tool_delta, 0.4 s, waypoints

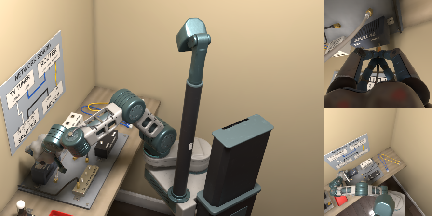R -381 1166 1185, -41 78 47, -91 -39 -13, 8, tips 0 -14 157, 14 0 158, 0 14 156, -13 0 156. Base. Camera 1312, 4 61 79, 100 -7 0

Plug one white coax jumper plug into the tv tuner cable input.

R500500500500500500492i499500499m500490495r509500495 B500500500
